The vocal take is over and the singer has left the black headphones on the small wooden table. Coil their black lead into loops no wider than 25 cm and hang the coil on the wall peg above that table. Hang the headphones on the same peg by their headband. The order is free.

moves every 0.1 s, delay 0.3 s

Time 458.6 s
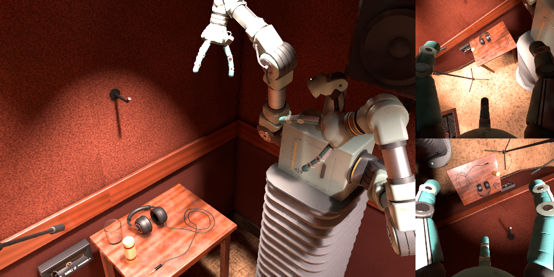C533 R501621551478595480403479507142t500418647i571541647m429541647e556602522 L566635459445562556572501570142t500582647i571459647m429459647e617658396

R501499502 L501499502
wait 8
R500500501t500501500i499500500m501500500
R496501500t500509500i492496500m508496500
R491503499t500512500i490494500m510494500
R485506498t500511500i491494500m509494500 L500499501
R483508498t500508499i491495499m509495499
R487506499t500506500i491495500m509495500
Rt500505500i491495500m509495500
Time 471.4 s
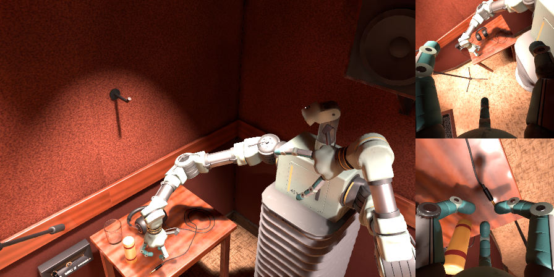C533 R447815506500600500471500404034t500475633i521513633m479513633e480743568 L566661460445563556572501570142t500582647i571459647m429459647e617684396

hold
hold
R499508500
R498517499
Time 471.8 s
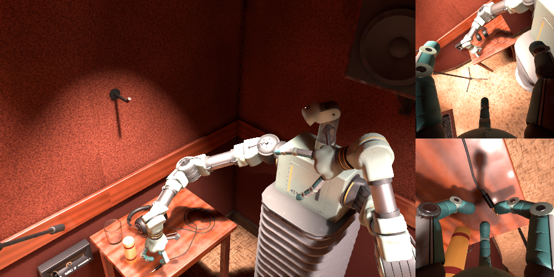C533 R447819506500600500471500404034t500475633i521513633m479513633e481745567 L566661460445562556572501570142t500582647i571459647m429459647e617684396

R498523498
R498521498499499500500
R500514499
hold
hold
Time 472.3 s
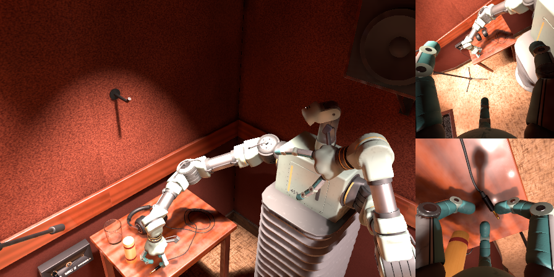C533 R446826506500600500471500404034t500475633i521513633m479513633e482749564 L566661460445562556572501570142t500582647i571459647m429459647e617684396

R501498500
hold
hold
R501500500
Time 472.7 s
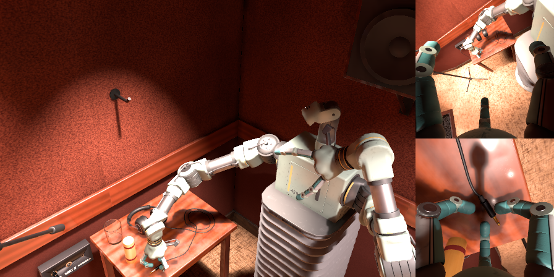C533 R446828506500600499472499404034t500475633i521513633m479513633e482750564 L566661460445562556572501570142t500582647i571459647m429459647e617684396

R501501500
R501502500
R501502500
R501502500
R501502501
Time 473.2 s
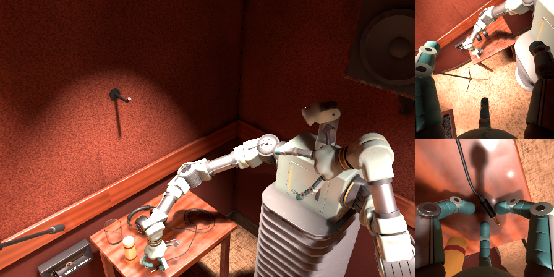C533 R446829506500600499472499404034t500475633i521513633m479513633e483750563 L566661460445562556572501570142t500582647i571459647m429459647e617684396

R501502501
R501502501
R501502500
R501502500
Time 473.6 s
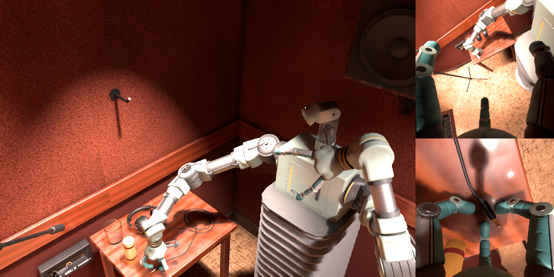C533 R446830505500600499472499404034t500475633i521513633m479513633e483751563 L566661460445562556572501570142t500582647i571459647m429459647e617684396

R502503500
R502502500
R501498500
hold
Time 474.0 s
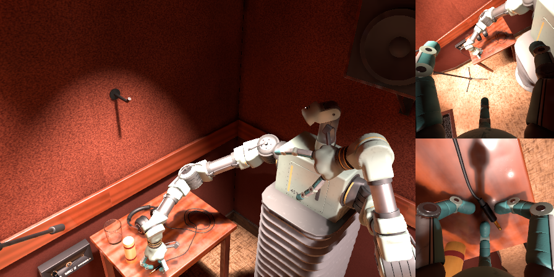C533 R446832505500600499472499404034t500475633i521513633m479513633e483752562 L566661460445562556572501570142t500582647i571459647m429459647e617684396

hold
hold
hold
hold
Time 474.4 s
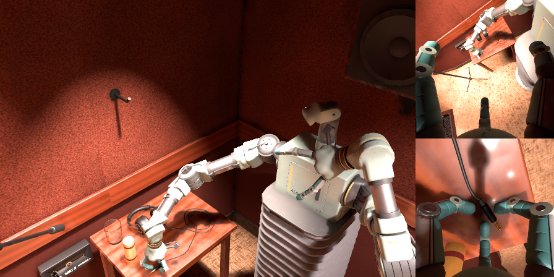C533 R446832505500600499472499404034t500475632i521513633m478513633e483752562 L566661460445562556572501570142t500582647i571459647m429459647e617684396

Ri499499500m501499500
R502499501t500505500i496497500m504497500
hold
Ri495497500m505497500
Rt500503500i495498500m505498500
Rt500503500i495498500m505498500
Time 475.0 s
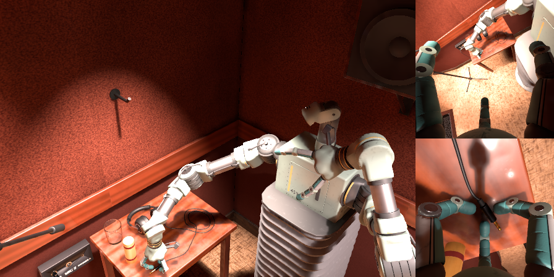C533 R446832505500600499472499404029t500478632i519511633m480511633e483752562 L566661460445562556572501570142t500582647i571459647m429459647e617684396

Rt500503500i495498500m505498500
Rt500504500i500500499m501500500
Rt500504500
Rt500505500i500500499m499500499
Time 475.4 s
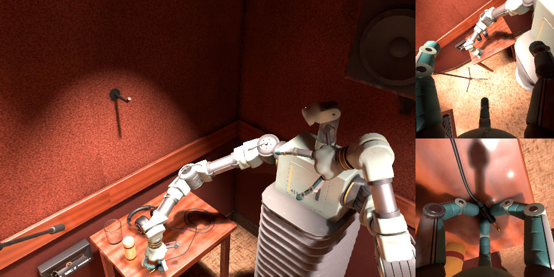C533 R446832505500600499472499404018t500482633i515509633m486508633e483752562 L566661460445562556572501570142t500582647i571459647m429459647e617684396

Rt500505500
Rt500505500
Rt500500499i498498499m503499499
Rt500501497i495496496m506497497
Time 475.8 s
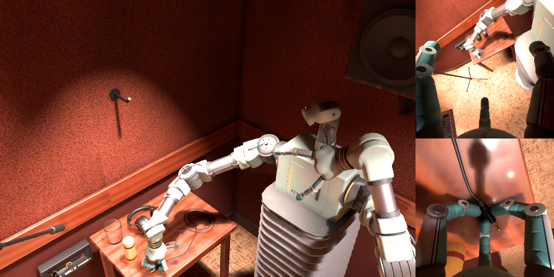C533 R446832506500600499472499404016t500487633i516510633m485508632e483752563 L566661460445562556572501570142t500582647i571459647m429459647e617684396

Rt500503496i492494494m508496495
Rt500504497i492495495m506497496
Rm504499498
Rt500503499m503500499
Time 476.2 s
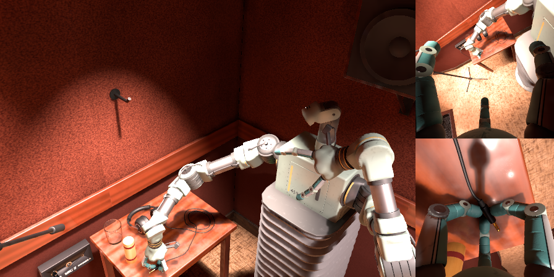C533 R446832506500600499472499404012t500488631i515509632m489506631e483752562 L566661459445562556572501570142t500582647i571459647m429459647e617684396

Ri493495496
hold
Rm504501499
hold
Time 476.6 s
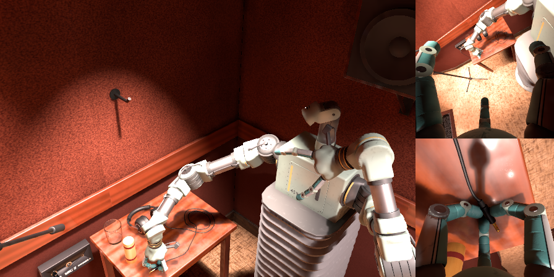C533 R446832506500600499472499404011t500488631i514509632m489505630e483752562 L566661460445562556572501570142t500582647i571459647m429459647e617684396

hold
R501494500
R501489500i493494495
R501487499500496500500
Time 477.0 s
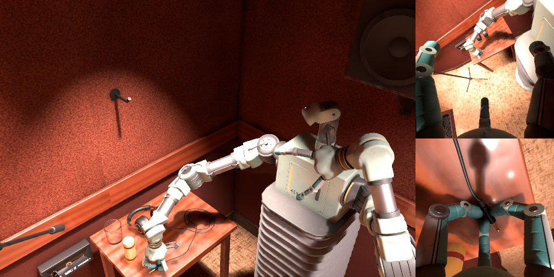C533 R446832506500600499472499404011t500488631i515509632m489505631e483752562 L566661460445562556572501570142t500582647i571459647m429459647e617684396

R502490498500491500500
R503493496500484500500
R504495495500478500500
R507495494500471500500
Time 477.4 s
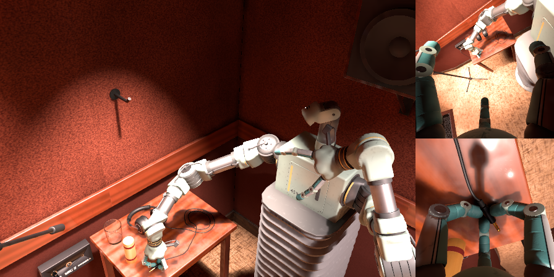C533 R446829505500600499477499403011t500489631i515508632m489505631e482750563 L566661460445562556572501570142t500582647i571459647m429459647e617684396

R510495494500465500500
R514496497500461500500
R518497499500459500500
R520497500500458500500
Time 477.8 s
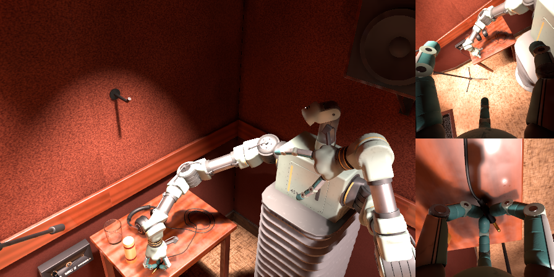C533 R448827503500600499511499401011t500489631i515508632m490505631e482748562 L566661460445562556572501570142t500582647i571459647m429459647e617684396

R521498500500458500500m503502499
R521498500500458500500
R522499500500458500500
R521498500500458500500
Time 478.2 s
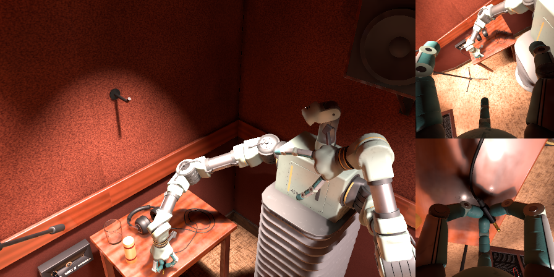C533 R454827503500600499560499420011t500489631i515508632m490505631e481746565 L566661460445562556572501570142t500582647i571459647m429459647e617684396

R521498500500458500500
R521498500500458500500
R522499500500458500500
R522499501500458500500
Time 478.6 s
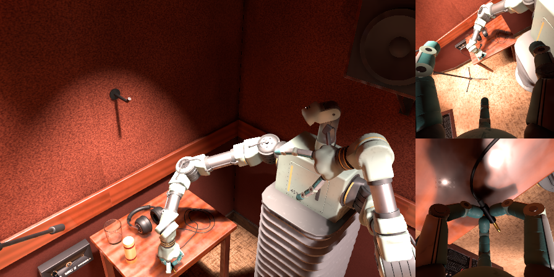C533 R462827502500600500593500462011t500489631i515508632m490505631e480744566 L566661460445562556572501570142t500582647i571459647m429459647e617684396

R523498503500458500500i493494494m503503499
R526498510500458500500
R530498520500459500500
R534498529500459500500
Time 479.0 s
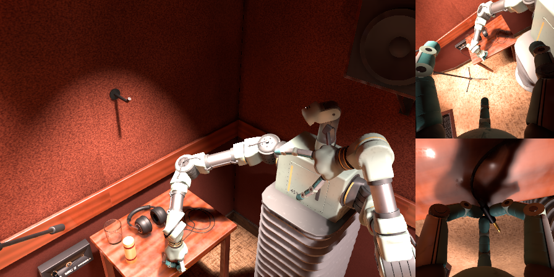C533 R470827503500600500599500516011t500489631i515508632m490505631e480742567 L566661460445562556572501570142t500582647i571459647m429459647e617684396

R537499535500458500500
R539499537500458499500
R540499538500458499500
R531498529500468499500e502491517
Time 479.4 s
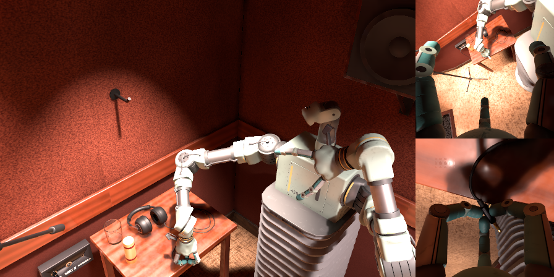C533 R481827511500600500577500564011t500489631i515508631m490505631e480739576 L566661460445562556572501569142t500582647i571459647m429459647e617684396

R517498516500482500500
hold
R501499500
hold
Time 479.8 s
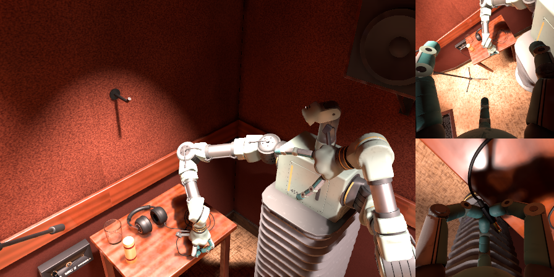C533 R493827522500600500544500590011t500489631i515508631m490505631e481735584 L566661460445562556572501569142t500582647i571459647m429459647e617684396

hold
hold
hold
R501499501
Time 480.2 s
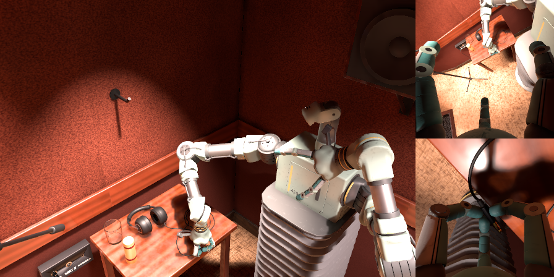C533 R493827522500600500543500590011t500489631i515508631m490505631e481735583 L566661459445562556572501570142t500582647i571459647m429459647e617684396

hold
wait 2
R514499518500485500500i493494495m502503500
R527499536500471500500
R535499551500464500500
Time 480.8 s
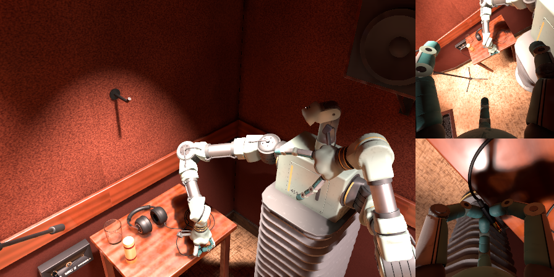C533 R493827522500600500543500590011t500489631i515508631m490505631e481735584 L566661460445562556572501570142t500582647i571459647m429459647e617684396

R535498554500465500500t500503498i493497497m504498497
R534498556500466500500
R532498556500466500500
R527499557500465500500
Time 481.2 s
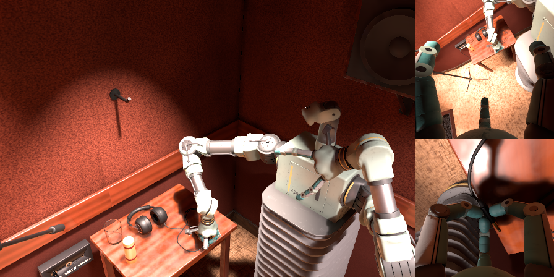C533 R502827535500600500511500599011t500489631i515508631m490505631e483733591 L566661460445562556572501570142t500582647i571459647m429459647e617684396

R520499559500463500500
R506499561500461500500i493495496m504501498
R494499561500460500500
R485499560500460500500
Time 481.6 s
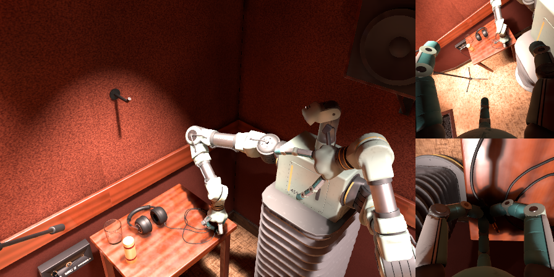C533 R513827559500600500461500592010t500489631i514509632m490504630e492726611 L566661460445562556572501569142t500582647i571459647m429459647e617684396

R482498557501461500500
R478498548501465500500e525478526
R474499538500469500500
R470500526500474500500i494494495m504502498
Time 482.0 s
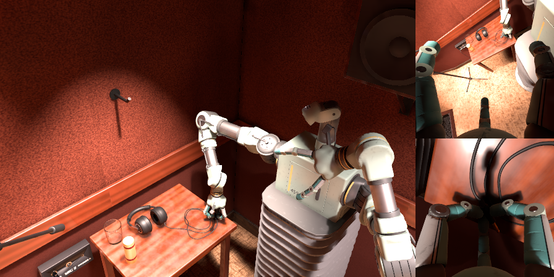C533 R509827581500600500421500562010t500489631i514509632m490504630e505715626 L566661460445562556572501569142t500582647i571459647m429459647e617684396

R467499520500477501500
R465499515500479501500
R464500513500480500500
R464500512500480500500
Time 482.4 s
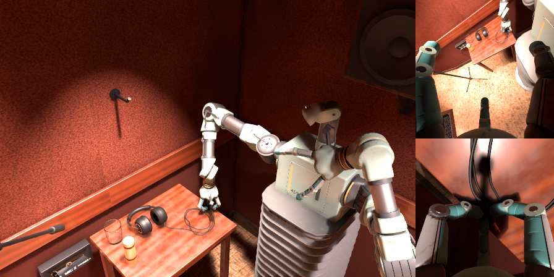C533 R500827592500600500406500534010t500489631i515508632m490504630e509710630 L566661460445562556572501570142t500582647i571459647m429459647e617684396

R466500512500480500500
R471501510500483501500
R479502507500487501500m504503499
R488505504
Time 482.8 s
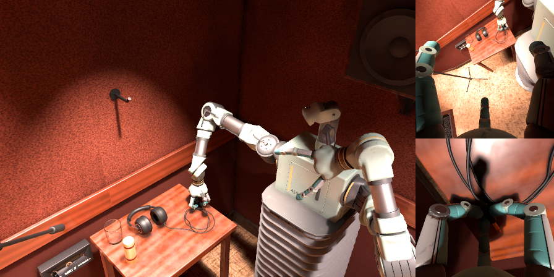C533 R485828598500600500400500506010t500489631i515508631m490504630e508710629 L565661460445563556572501570142t500582647i571459647m429459647e617684396

R495508502
R500506501501499500500
Ri492497496m503499497
hold
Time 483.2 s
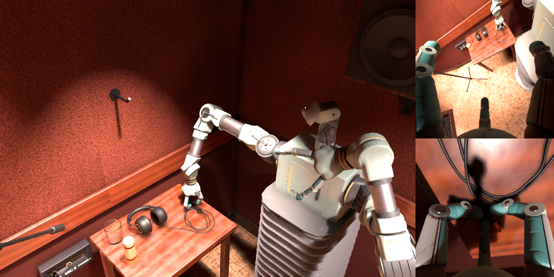C533 R479830600499600500400499494010t500489631i515508631m490505630e506711627 L566661460445563556572501570142t500582647i571459647m429459647e617684396

hold
R501499500
hold
Ri494495496m504501498
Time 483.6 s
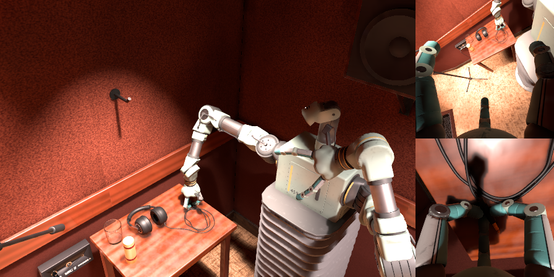C533 R479831600500600500400500494010t500489631i514509631m490504630e505712627 L566661460445563556572501570142t500582647i571459647m429459647e617684396

R502498501499501500500
R504498502499504500500
R507498505500508500500
R510499506500512500500
